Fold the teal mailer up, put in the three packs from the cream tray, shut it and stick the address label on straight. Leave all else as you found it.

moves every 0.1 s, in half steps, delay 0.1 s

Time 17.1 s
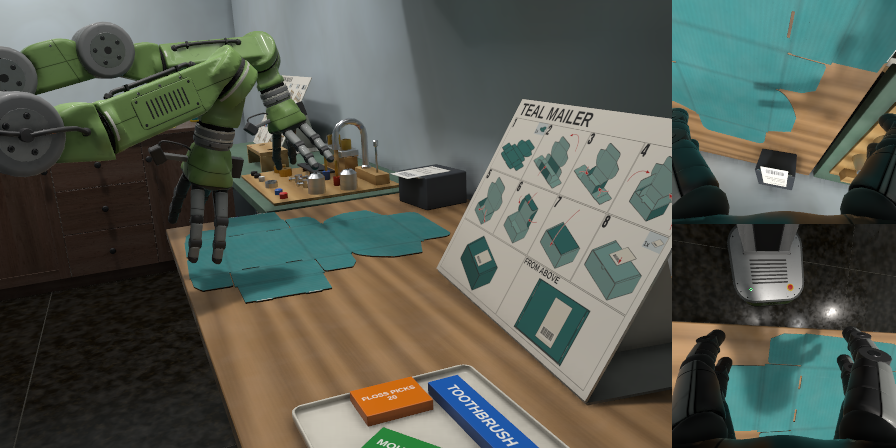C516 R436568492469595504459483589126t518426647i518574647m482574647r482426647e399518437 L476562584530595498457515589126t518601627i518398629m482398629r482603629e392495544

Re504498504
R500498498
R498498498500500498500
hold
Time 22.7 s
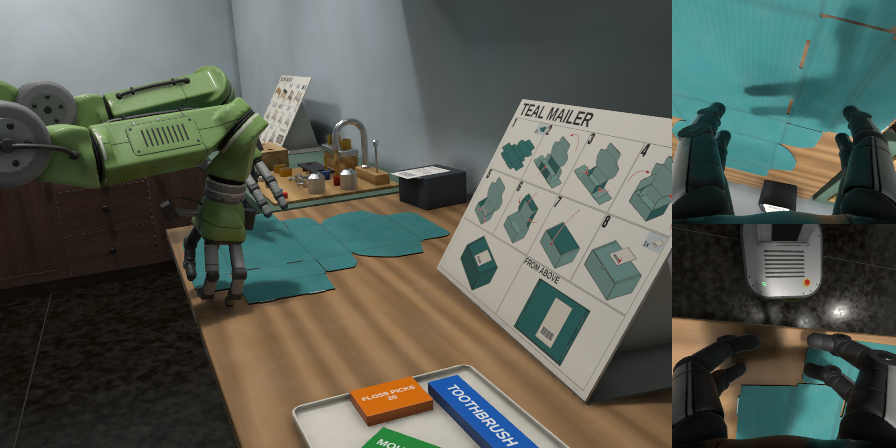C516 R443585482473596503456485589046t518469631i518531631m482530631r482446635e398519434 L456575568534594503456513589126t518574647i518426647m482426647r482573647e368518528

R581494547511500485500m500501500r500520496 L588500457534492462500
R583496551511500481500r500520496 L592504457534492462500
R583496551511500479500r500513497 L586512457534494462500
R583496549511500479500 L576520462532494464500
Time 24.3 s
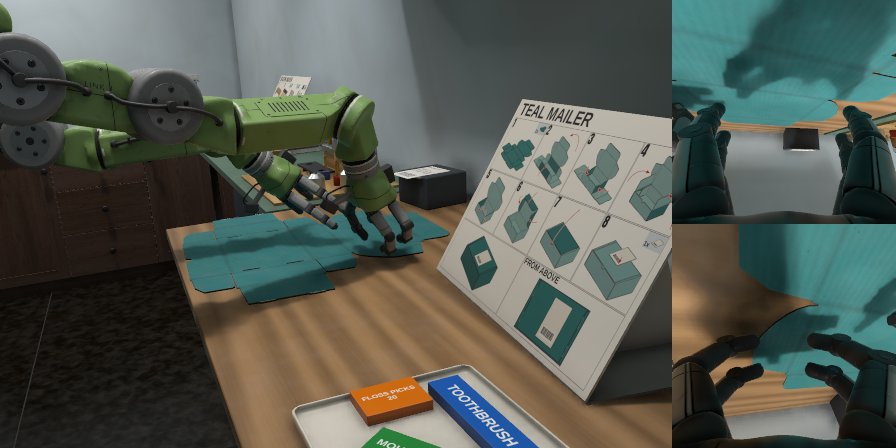C516 R513586524521593531448484584046t518469631i518531631m482531630r482469631e436514460 L482578557563569534452500588126t518574647i518426647m482426647r482573647e367528518

hold
hold
hold
hold
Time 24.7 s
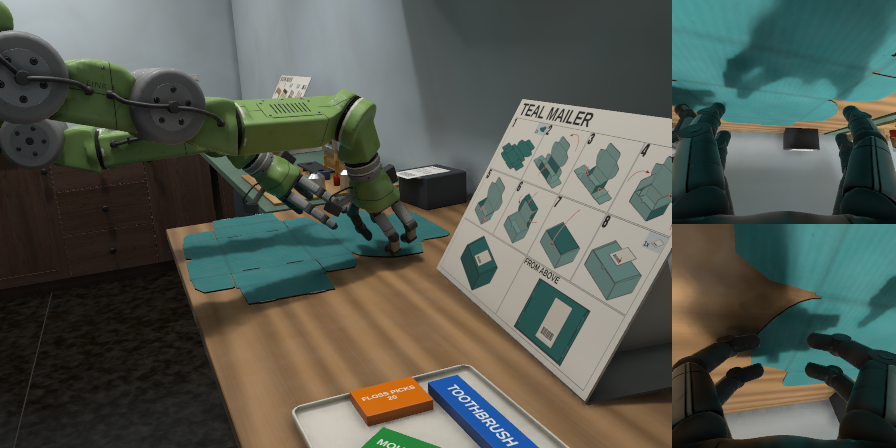C516 R514586524523592532448484584046t518469631i518531631m482531630r482469631e437514460 L482577557563569534452500588126t518574647i518426647m482426647r482573647e367528518

R498500502
R498500502 L500500500
hold
hold
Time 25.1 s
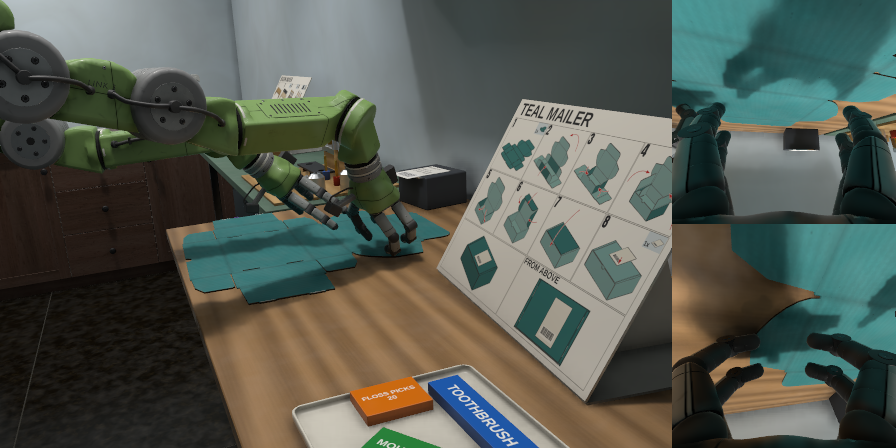C516 R514586525523592532448484584046t518469631i518531631m482531630r482469631e437514461 L483578557563570534452500588126t518574647i518426647m482426647r482573647e367528518

hold
R473478488496500504500 L488496533487502515500
R446464475495500510500 L480494567474506530500
R426474466491500515500 L479490581466508536500
R416492461489500519500 L479494581466508536500
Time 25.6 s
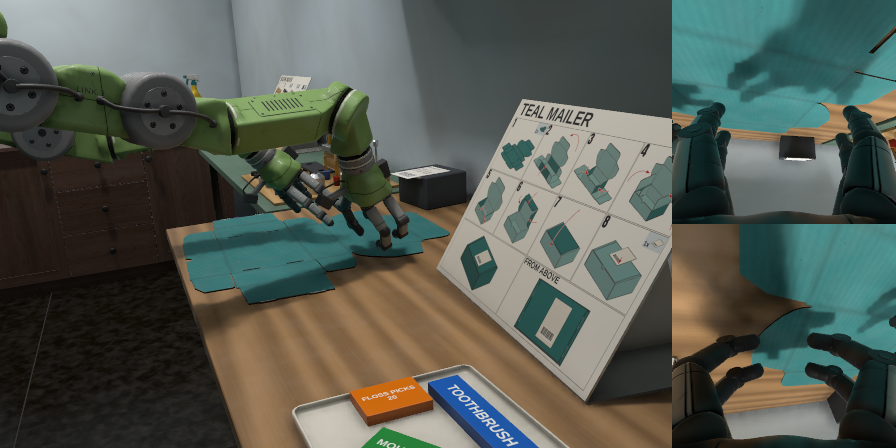C516 R506582521518594529449484584046t518469631i518531631m482531630r482469631e430517457 L480578566553581523454505589126t518574647i518426647m482426647r482573647e376521526

R412500461489500521500 L479494581468508536500
R414500461489500521500 L478496575470506534500
R413500459489500521500 L485494547479504521500
R409502457489498521500 L493492514492502508500e523486525
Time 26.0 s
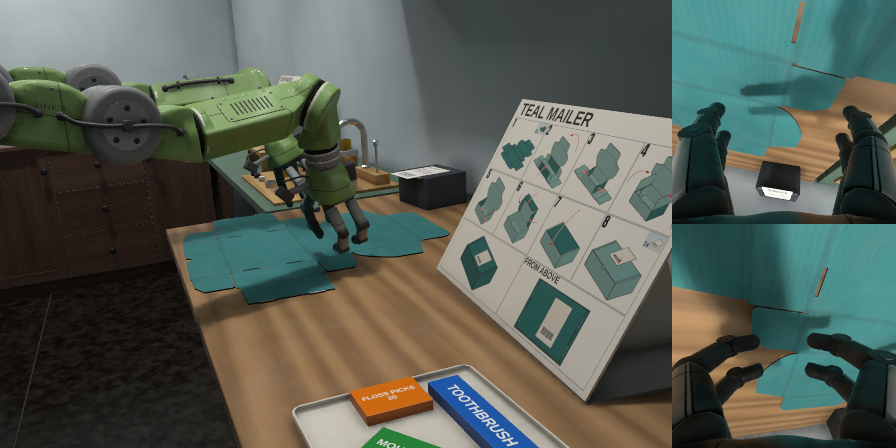C516 R487582513506597522451484586046t518469631i518531631m482531630r482469631e420519451 L475578582532595500457515589126t518574647i518426647m482426647r482574647e390507543

R407500455487498521500e481502489 L496494498e508502504
R409500455487500521500
R409502457489500521500
R409504459489500521500
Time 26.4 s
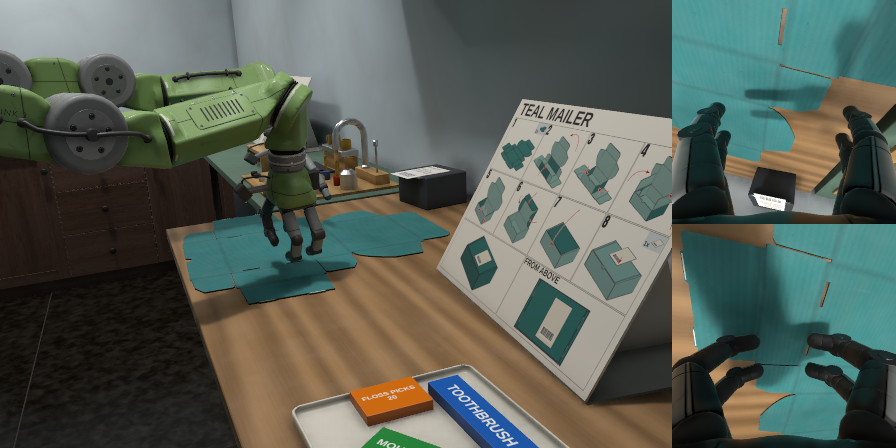C516 R467582503492599514454484587046t518469631i518531631m482531630r482469631e411520445 L474577583530595498457515589126t518574647i518426647m482426647r482573647e390508543

R411502459489500521500
R409502459487500523500
R409502457487498523500
R413502459489498521500e469500476
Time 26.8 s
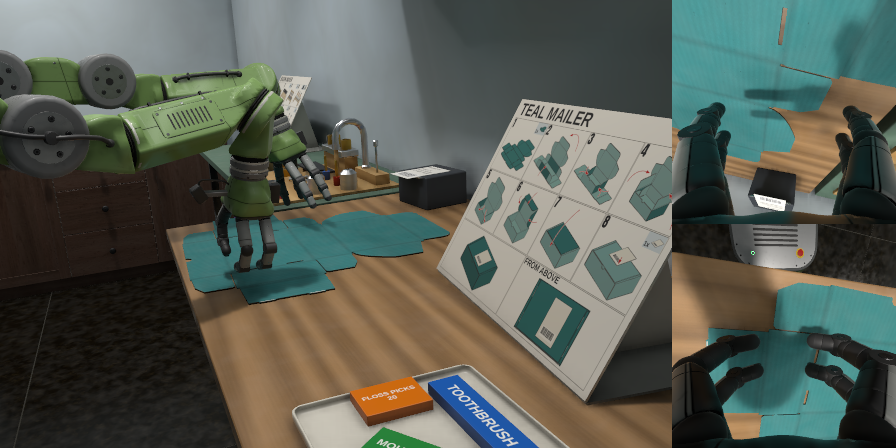C516 R447582494478597506456485588046t518469631i518531631m482531630r482469631e402518439 L475577583530595498457515589126t518574647i518426647m482426647r482573647e390508543

R442500473493500514500
hold
R496500498
hold
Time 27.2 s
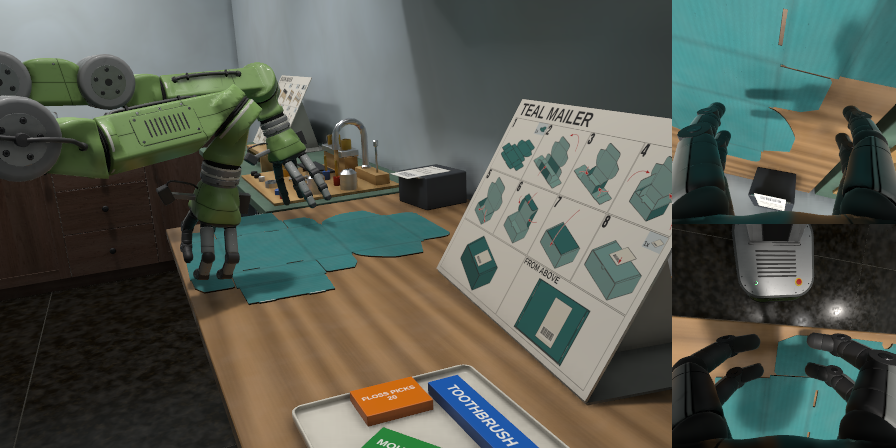C516 R438582490471596502457485589046t518469631i518531631m482531630r482469631e399519436 L474577583530595498457515589126t518574647i518426647m482426647r482573647e390508543

R500502498 L498502498
R502520504 L494518492
R505540512 L491538486
R505536510 L493538486
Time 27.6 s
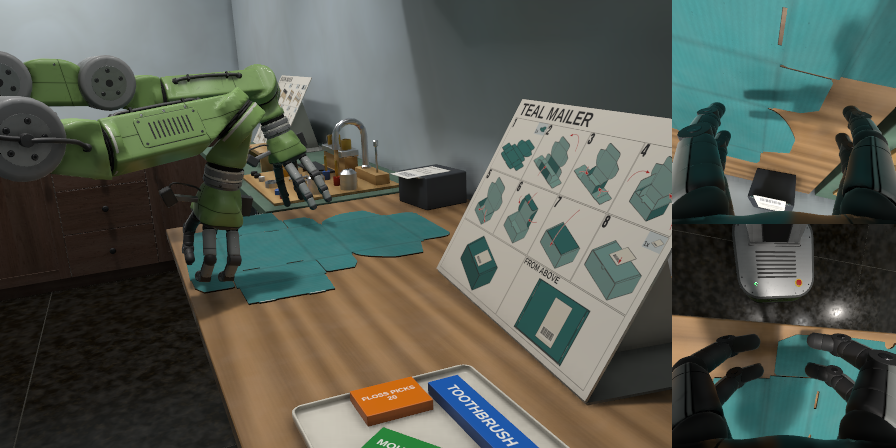C516 R438586491470595501457485589046t518469631i518531631m482531630r482469631e401521438 L474580582530595498457515589126t518574647i518426647m482426647r482573647e390510542

R502522506 L496522492
R505510510 L491508488
R505504514 L487502481
R504502506 L483502481
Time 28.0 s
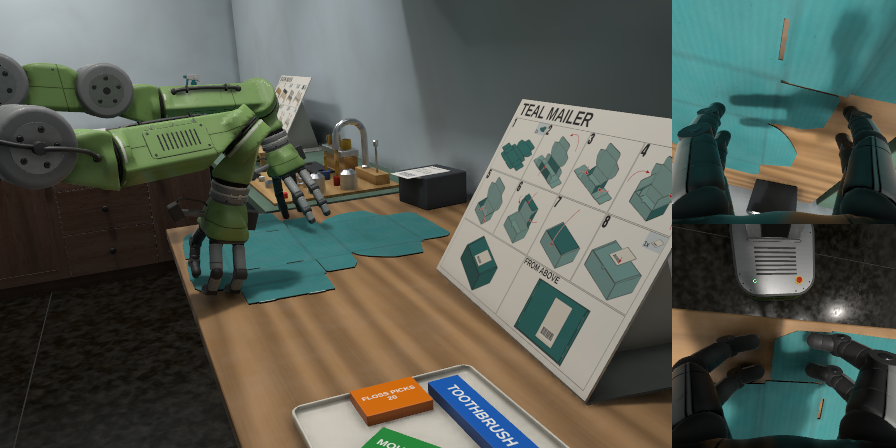C516 R440590493470595502457485589046t518469631i518531631m482531630r482470629e403522440 L473585579530595499457515589126t518575646i518426647m482426647r482573647e388512540

R502502494r500498502 L479502485
R501502484 L473502484
R501502478r500496502 L467502480t501498501
R499502476r500495503 L463500478
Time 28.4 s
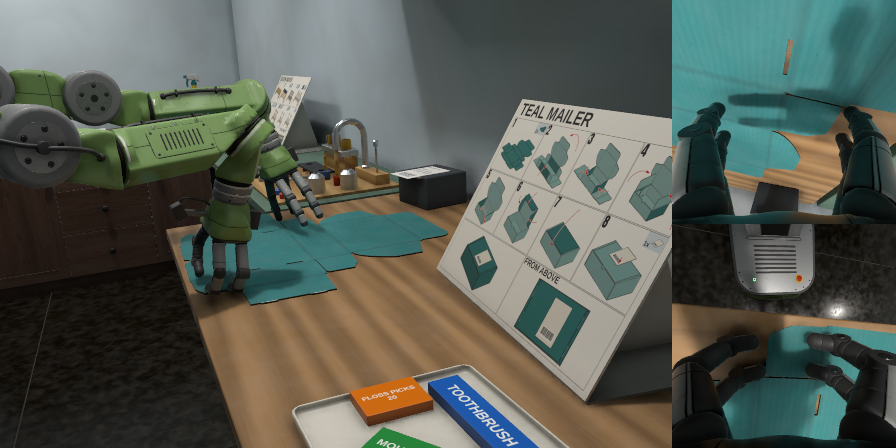C516 R441590492470595502457485589046t518469631i518531631m482531630r482472629e402522439 L468585576530595499457514589126t518575646i518426647m482426647r482573647e382515537

R498502474r500494503 L461500478
R500502474 L461500478
R500502474r500494503 L463500476t501498500
R499504476r500493503 L465502478
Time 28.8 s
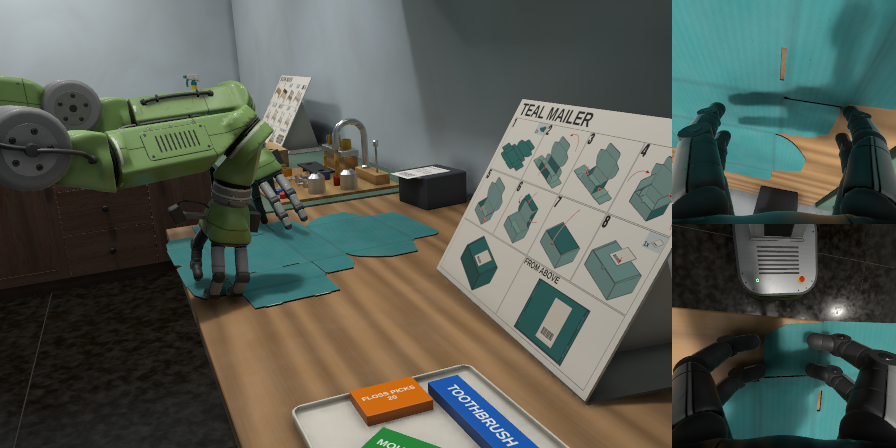C516 R441590487471596502457485589046t518469631i518531631m482531630r482471630e400522436 L460585572530595499457515589126t518574647i518426647m482426647r482573647e374518532

R499504478 L467502478
R499504480 L469502480
R499504482r500492503 L473502484
L483500489
